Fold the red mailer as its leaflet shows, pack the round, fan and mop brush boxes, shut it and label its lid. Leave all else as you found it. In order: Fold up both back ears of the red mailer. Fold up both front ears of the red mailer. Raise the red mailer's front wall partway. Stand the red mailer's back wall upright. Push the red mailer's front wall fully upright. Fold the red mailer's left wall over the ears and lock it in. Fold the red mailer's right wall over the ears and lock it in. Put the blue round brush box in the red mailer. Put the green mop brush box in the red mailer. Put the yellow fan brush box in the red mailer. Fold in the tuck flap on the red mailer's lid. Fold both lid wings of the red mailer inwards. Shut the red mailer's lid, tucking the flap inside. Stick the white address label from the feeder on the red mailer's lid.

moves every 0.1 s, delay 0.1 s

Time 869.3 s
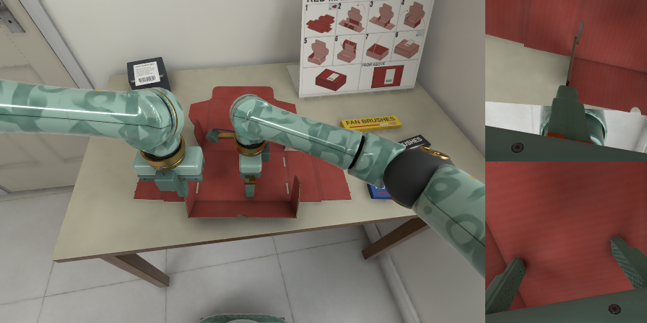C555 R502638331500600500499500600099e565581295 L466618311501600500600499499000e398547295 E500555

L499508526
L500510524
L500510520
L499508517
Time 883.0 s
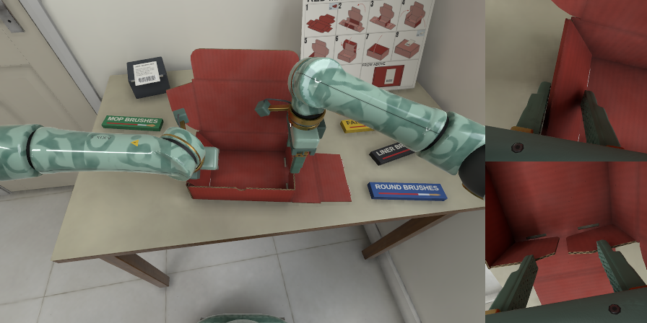C555 R529621333500600500500500600069e589572293 L470631338499584555600504496027e402566292 E500555

L495506501500500498490
L494506501499500497489
L494506501499499498490
L495507501500499499500
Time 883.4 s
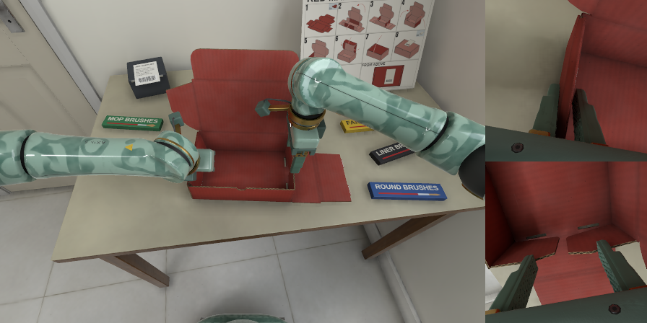C555 R529621334500600500500500600069e589572293 L468633338502584555600500496013e400567291 E500555

L497508501500500500497
L497509501
L498510501499500501494
L498508501499499500494
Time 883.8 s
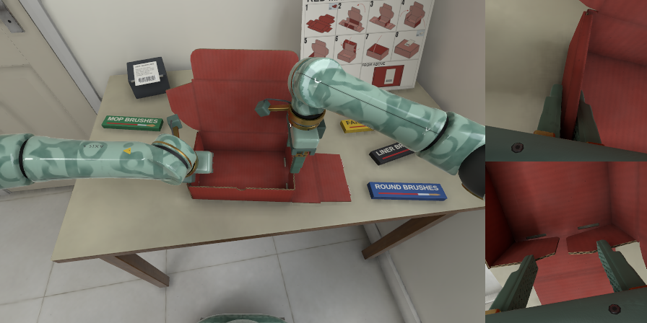C555 R529621334500600501501499600069e589573293 L468634338502583555600500496009e399568290 E500555

L498508501499500499495
L498508501499500499500
hold
hold
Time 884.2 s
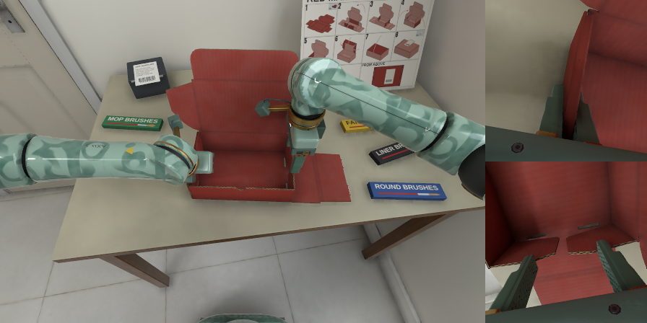C555 R529621334499600501501499600069e589573293 L468634338501583555600501497008e400568291 E500555

hold
hold
L497507501499500501504
L496506501499500504510
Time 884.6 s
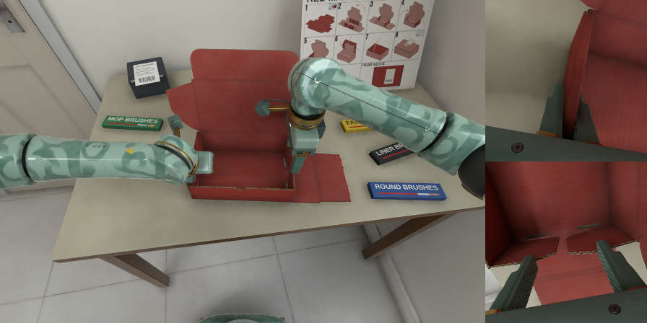C555 R529621334500600501501499600069e589573293 L468634338501583555600501497008e400568291 E500555

L495505501499500507500
L497501502500500507500e508497506
L498504502
L498508502501500502500
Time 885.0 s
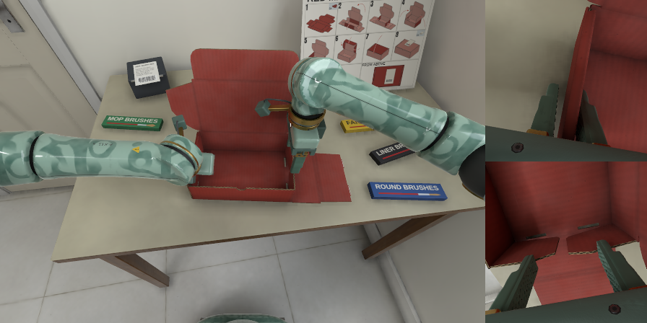C555 R529621333500600501501499600069e589572293 L467635338495584554600509496019e402567292 E500555

L498511502
L498512502501499501497
L498513502
L497513502
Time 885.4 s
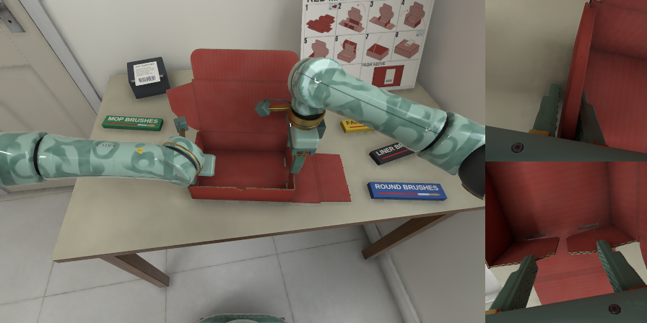C555 R529621334500600501501499600069e589573293 L467636338495584554600509496016e403568292 E500555

L497514502501500502503
L497514502
hold
L497513503503499501500
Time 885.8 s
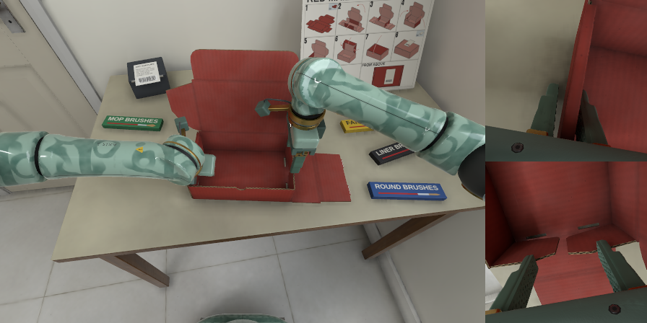C555 R529621334500600500501500600069e589573293 L467637338494585552599510495019e403568293 E500555

hold
hold
R503501497 L499511504504499497497
R507493498499501500500 L501509504504499495500
